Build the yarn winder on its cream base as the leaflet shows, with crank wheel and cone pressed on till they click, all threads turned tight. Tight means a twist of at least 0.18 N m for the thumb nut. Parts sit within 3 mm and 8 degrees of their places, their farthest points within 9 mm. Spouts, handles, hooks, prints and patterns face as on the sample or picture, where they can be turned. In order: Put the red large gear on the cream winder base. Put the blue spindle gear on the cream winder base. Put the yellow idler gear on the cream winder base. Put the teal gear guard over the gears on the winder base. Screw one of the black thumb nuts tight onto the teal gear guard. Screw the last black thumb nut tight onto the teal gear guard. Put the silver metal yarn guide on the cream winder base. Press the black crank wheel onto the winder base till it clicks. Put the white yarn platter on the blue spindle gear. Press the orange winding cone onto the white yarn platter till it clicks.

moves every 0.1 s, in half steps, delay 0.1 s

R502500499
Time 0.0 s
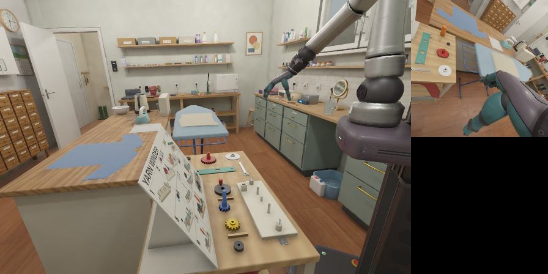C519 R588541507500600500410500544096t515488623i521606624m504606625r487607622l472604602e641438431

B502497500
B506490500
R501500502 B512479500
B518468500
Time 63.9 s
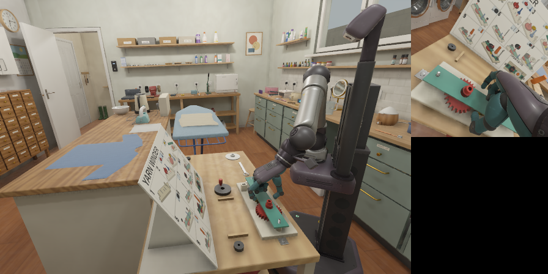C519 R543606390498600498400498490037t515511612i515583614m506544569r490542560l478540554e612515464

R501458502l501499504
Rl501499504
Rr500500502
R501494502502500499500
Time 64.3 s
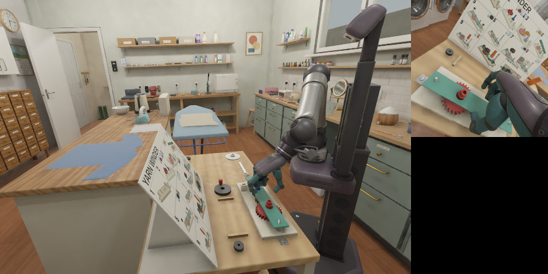C519 R543601390498600498400498490037t515511612i515582613m506544574r490539564l479539559e613513467

Rr500501501
Rr500501501
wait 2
Rt501498503i500503504
Rt502491509i499510510
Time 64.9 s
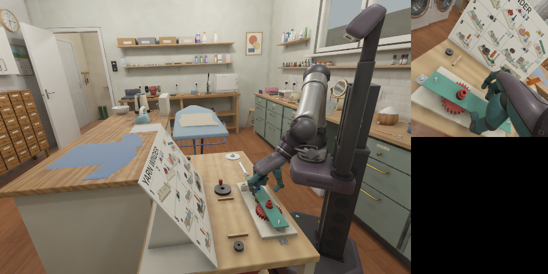C519 R543600391499600499400499490037t515511612i515582613m506544574r490540566l479539559e613513467

Rt502484511i500518511
Rt499481508i501518506
Rt499486502i501510501
Rt499493500i501504499
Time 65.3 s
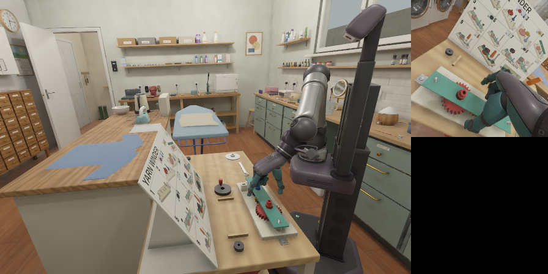C519 R543600391499600499400499490065t516493624i515603624m506544574r490540566l479539559e613513467

Rt499497499
hold
Rt500499500i500501500
hold
hold
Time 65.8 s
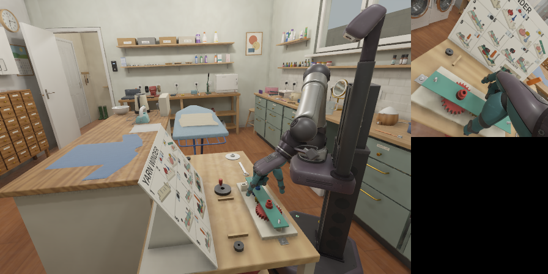C519 R543600391499600499400499490072t515488623i515606624m506544574r490540566l479539559e613513467

hold
R502484499t500510502i500494502
R498468497500498500500t500516502i500489502
R491450484500490500500t500515501i500488501
R477442469500480500500t500510500i500489500
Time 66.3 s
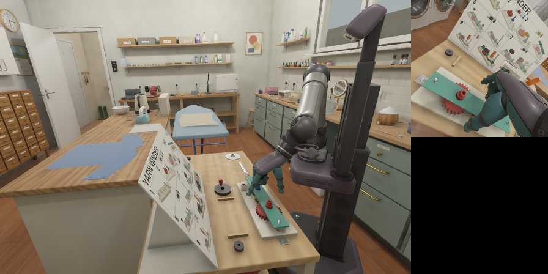C519 R543599390499600499400499490061t515496625i515600625m506544574r490540566l479539559e613513467

R465456451500470500500t500509499i500490499
R453476435500460500500t500512500i500488500
R447496424500454500500t500512500i500488500
R442504420500452500500t500502500i500498500
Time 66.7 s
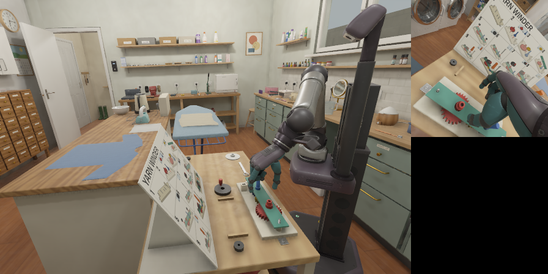C519 R539592385499600499402499480043t515508624i515587625m506544574r490540566l479539559e610515466

R440508421500450500500t500506499i500494499m500500499r500500499l500500499
R440508421498450501500t500502500i500495500m500500501r499500500l500500501
R442508420498450501500i500495500
R442508420498450501500i500499500m500500501r500500501l500500501
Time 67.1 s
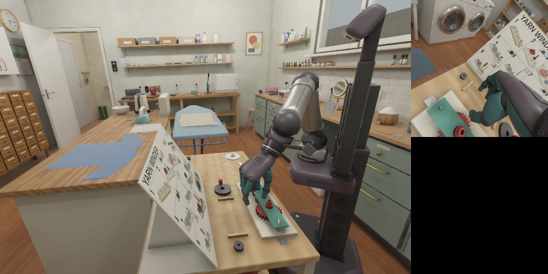C519 R529593371500600500412500452028t515517624i515577625m506544574r490540566l479539559e598521461

R441512419500450500500t500508499i500493499m500500498r500500499l500500499
R443518422500452500500t500500499i500500501m500500499r501500500l500500499
R451538436500458500500t500506499i500494500m500500499r500500499
R462554450498468501500t500498500i500502500m500500501r500500501
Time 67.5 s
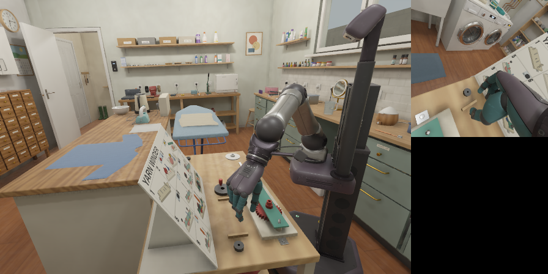C519 R520595358500600500428500431021t515522624i515572625m506544573r490540566l479539559e585533455

R476560470498480501500i500501500
R488550484
R496532493
R502516499
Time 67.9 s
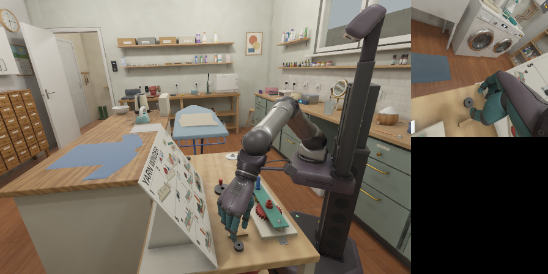C519 R515603352500600500438500421023t515520624i515574625m506544574r490540566l479539559e577543450

hold
hold
hold
hold
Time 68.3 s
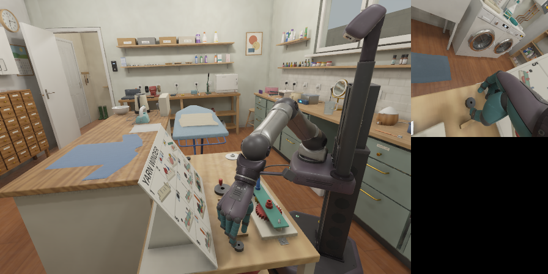C519 R515605352500600500439500421024t515520624i515574626m506544574r490540566l479539559e577544450

R501508502
R501518502
R501532502
R501538502501502502500
R504538502
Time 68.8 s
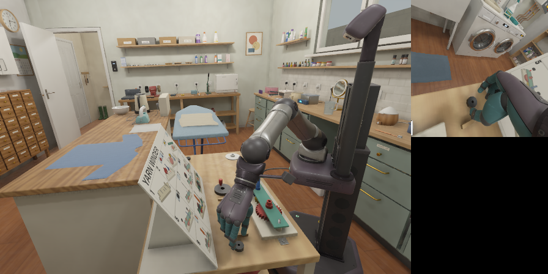C519 R515608352500600500439500421024t515520624i515574626m506544574r490540566l479539559e577544450

R504530502
R503518501500500500500
hold
hold
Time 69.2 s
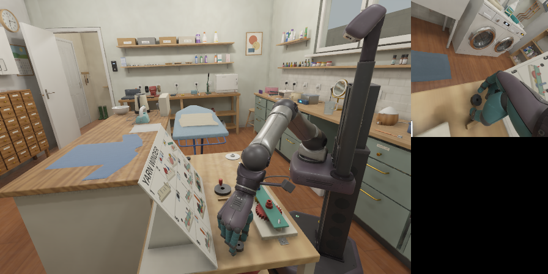C519 R515613352499600500438500421024t515520624i515574626m506544574r490540566l479539559e576545449

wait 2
Rt500511501i500488500
hold
Rt500511500i500489500
Rt500504499i500495499r500500499
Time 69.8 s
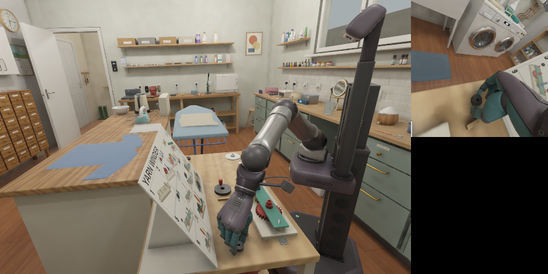C519 R515613352500600500438500421013t515527625i515567626m506544574r490540566l479539559e576545449

Rt501510497i502489497m500500498r500500497l500501498
Rt502516495i503483494m500500497l501500497
Rt502517495i503483494m500500497r500500497l501501497
Rt502518494i503482494m500500497r500500497l501501498
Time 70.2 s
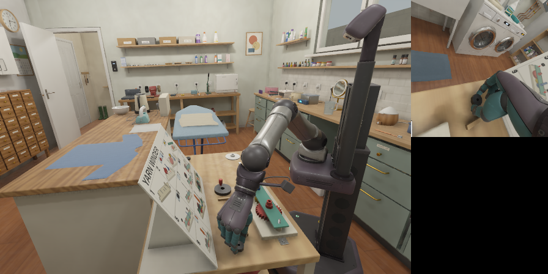C519 R515613352500600500438500421011t515528625i516564626m506544572r490540564l478540557e576545449

Rt502519494i502483494m500500497r500500497l501501498
Rm500500497r500500497l500500498
Rt502518495m500500497r500500497l500500498
hold
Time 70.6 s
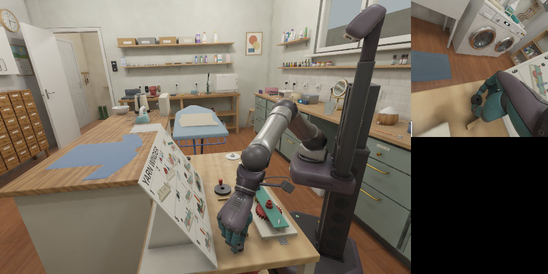C519 R515613352500600500438500421010t515528624i515564625m507544569r490540561l479540555e576545449

Rm500500497r500501497l500501498
R503490501
R504476502m500500497l500501498
R512454505500496500500
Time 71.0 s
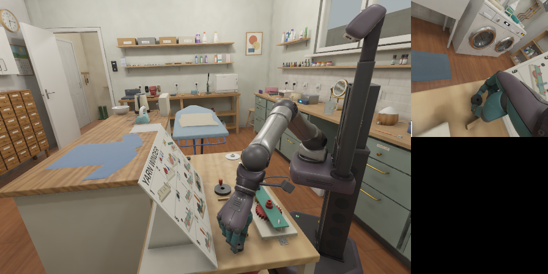C519 R515613352500600500438500421010t515528624i515564625m507544565r490541557l478541552e576545449

R524430509500488500500m500501498r500501499
R542424517500478500500
R563434526500466500500
R581452532500456500500r499501499
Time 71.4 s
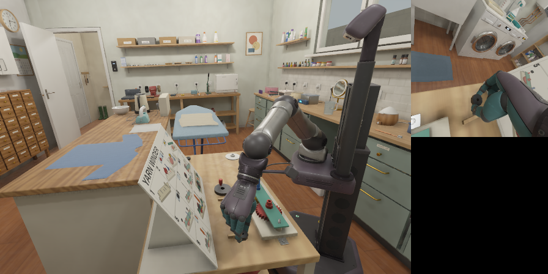C519 R518604353500600500444500417011t515528624i515564625m507545563r490542557l478542551e577542452

R588468537500452500500
R591476537500450500500e494470569
R594480538502450499500
R590482536502452499500
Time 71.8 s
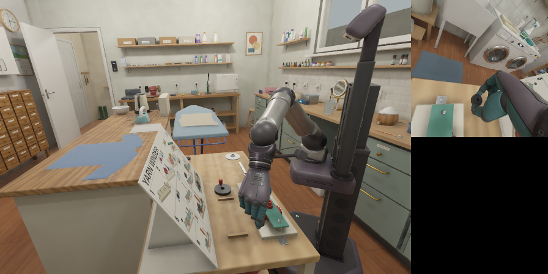C519 R531599358499600500466500406011t515528624i515564625m507545563r490542556l478542551e578535462

R584482532502454499500
R568490525500464500500
R549504520500474500500
R530512512
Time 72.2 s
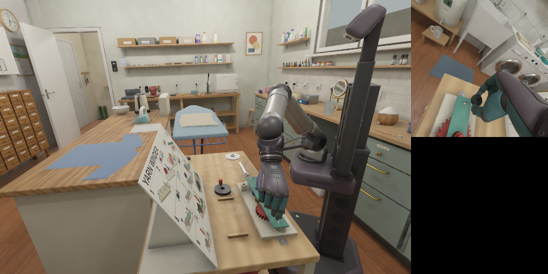C519 R543596363499600500488500401011t515528624i515564625m507545563r490542556l478542551e578532471

R516512507500492500500
hold
hold
hold
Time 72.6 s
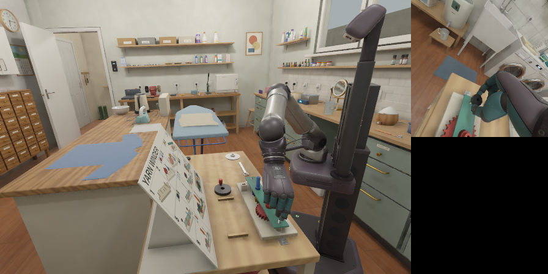C519 R546598364499600500493500400011t515528624i515564625m507545563r490542556l478542551e577531473

R501498502
hold
R501500502
R501506502
R500510500501500497500
R500512500
R501512502
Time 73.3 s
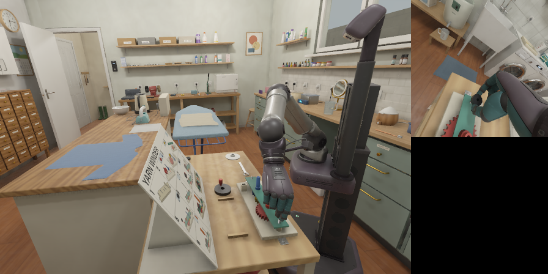C519 R546599364499600501493501400011t515528624i515564625m507545563r490542556l478542551e577532473

R501512502500500500500
R501512502
R503512501
R503512501
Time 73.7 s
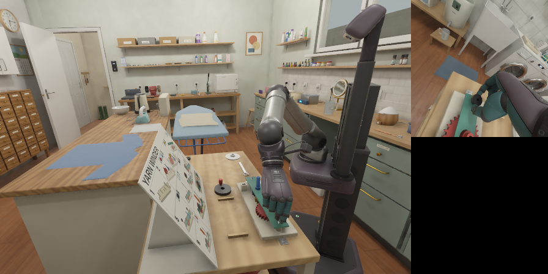C519 R546601364500600501493501400011t515528624i515564625m507545563r490542556l478542551e576533473

R503512501
R503510501
hold
R502504503
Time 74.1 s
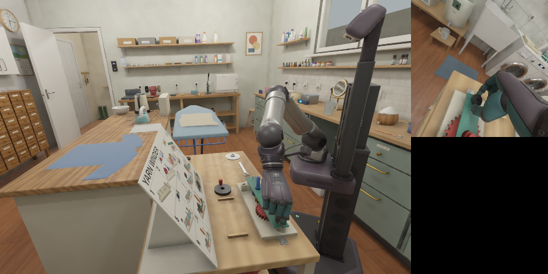C519 R546603364500600501493501400011t515528624i515564625m507545563r490542556l478542551e575533472

hold
hold
R501498502
Rt503519495i503483495r500501500
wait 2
R503500501
hold
R503502501
R503504501
R503506501501520502500
R503508501501558502500
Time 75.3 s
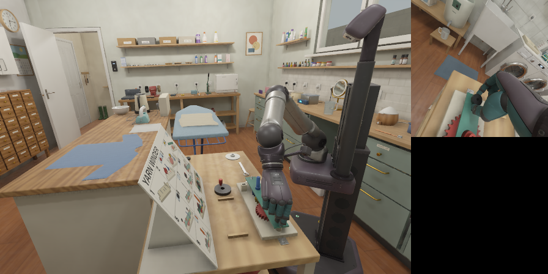C519 R546603364500600501493501400011t515529625i516564625m507545563r490543556l478542551e575533472

R504508502501594502500
R504506502500616500500
R502506503498626501500
R501504502498630501500t506518494
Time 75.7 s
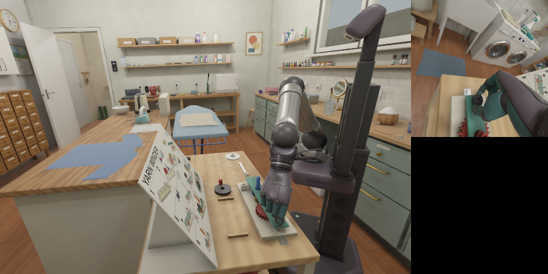C519 R546604364500600502450502414010t513529624i516564625m507545563r490543556l478542551e589525467

R501502502498632504500
R501502502499634505500
R501502502500634504500
R501502502500634504500
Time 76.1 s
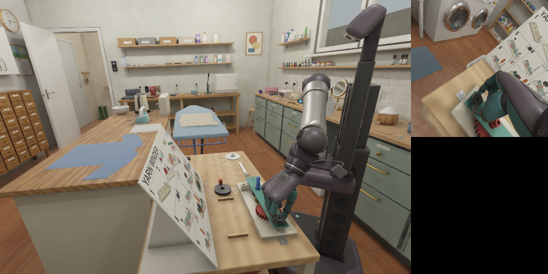C519 R546604364501600501406502466011t514529624i516564625m507545563r490543556l478542551e606521453

R503502501500612504500
R503502501500576504500
hold
hold
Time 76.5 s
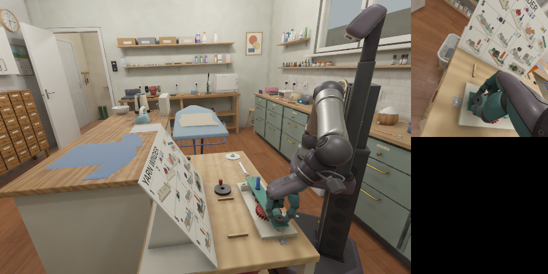C519 R546603364500600500402500520011t514528624i516563625m507545563r490543556l478542551e611528439

R503504501
hold
hold
R524502514499496498500t503510498i501492498
